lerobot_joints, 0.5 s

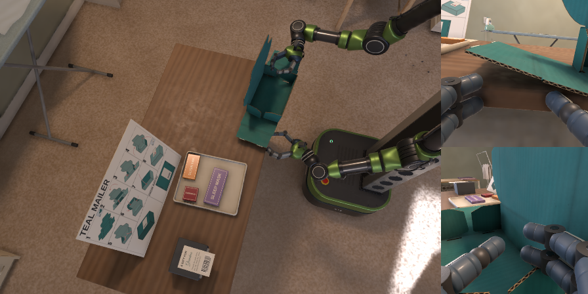R joints 12 18 59 81 -109 -18, 601 -89 83, 52 85 -2, 85 -52 8, 15, tips 0 -18 145, 12 17 147, -12 12 145. L joints 17 -11 73 108 -63 -35, 540 223 -4, 100 -1 5, -1 -100 0, 58, tips 0 38 146, 12 -38 147, -12 -37 146. Torso joints 631. Base. Camera 603 766 1197, 11 -36 -93, -96 -27 -1
{"right_j1.pos": 11.5, "right_j2.pos": 17.8, "right_j3.pos": 59.0, "right_j4.pos": 81.4, "right_j5.pos": -108.5, "right_j6.pos": -18.2, "right_grip.pos": 12, "right_thumb_x.pos": 0.0, "right_thumb_y.pos": -17.6, "right_thumb_z.pos": 145.2, "right_index_x.pos": 11.5, "right_index_y.pos": 16.7, "right_index_z.pos": 146.6, "right_middle_x.pos": -11.5, "right_middle_y.pos": 12.3, "right_middle_z.pos": 145.3, "left_j1.pos": 17.4, "left_j2.pos": -11.2, "left_j3.pos": 73.4, "left_j4.pos": 108.3, "left_j5.pos": -63.1, "left_j6.pos": -34.8, "left_grip.pos": 46, "left_thumb_x.pos": 0.0, "left_thumb_y.pos": 38.4, "left_thumb_z.pos": 145.5, "left_index_x.pos": 11.5, "left_index_y.pos": -37.5, "left_index_z.pos": 146.7, "left_middle_x.pos": -11.5, "left_middle_y.pos": -36.7, "left_middle_z.pos": 146.0, "t1.pos": 630.6, "forward.pos": 0.0, "left.pos": 0.0, "turn_left.pos": 0.0}

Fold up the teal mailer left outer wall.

{"right_j1.pos": 11.4, "right_j2.pos": 18.3, "right_j3.pos": 57.2, "right_j4.pos": 81.2, "right_j5.pos": -108.2, "right_j6.pos": -19.4, "right_grip.pos": 18, "right_thumb_x.pos": 0.0, "right_thumb_y.pos": -20.2, "right_thumb_z.pos": 146.1, "right_index_x.pos": 11.5, "right_index_y.pos": 16.6, "right_index_z.pos": 146.7, "right_middle_x.pos": -11.5, "right_middle_y.pos": 22.7, "right_middle_z.pos": 147.6, "left_j1.pos": 22.0, "left_j2.pos": -5.9, "left_j3.pos": 77.1, "left_j4.pos": 88.4, "left_j5.pos": -72.6, "left_j6.pos": -32.1, "left_grip.pos": 47, "left_thumb_x.pos": 0.0, "left_thumb_y.pos": 39.5, "left_thumb_z.pos": 145.4, "left_index_x.pos": 11.5, "left_index_y.pos": -37.5, "left_index_z.pos": 146.7, "left_middle_x.pos": -11.5, "left_middle_y.pos": -38.4, "left_middle_z.pos": 146.9, "t1.pos": 630.2, "forward.pos": 0.1, "left.pos": 0.0, "turn_left.pos": -0.1}
